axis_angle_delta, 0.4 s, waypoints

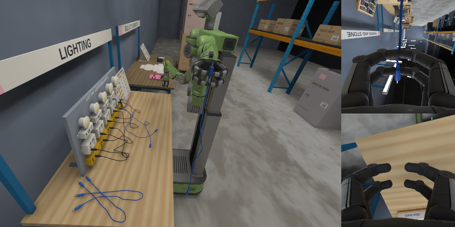R 271 -484 919, 0 0 -100, 18 98 0, 22, tips 18 -19 131, 18 19 131, -18 19 131, -18 -20 131. L 146 670 1460, 15 98 -14, -99 16 0, 0, tips 19 7 131, 18 -5 131, -18 -11 129, -18 11 129. Base. Camera 293 1166 1636, -6 -84 -54, -100 1 10

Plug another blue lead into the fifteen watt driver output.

right position: 0.0 0.0 0.0; rotation: 0.97 -0.22 0.07 0.1; gripper: 2.2; thumb: 0.0 0.0 0.0; index: 0.0 0.0 0.0; middle: 0.0 0.1 0.0; ring: 0.0 0.0 0.0
left position: 8.4 -6.0 0.1; rotation: 0.02 -0.02 -1.00 11.8; gripper: 0.0; thumb: 0.0 -1.5 -1.2; index: 0.0 2.2 -1.8; middle: 0.0 2.1 -1.3; ring: 0.0 -2.1 -1.3
base: 0.0 0.0 0.0
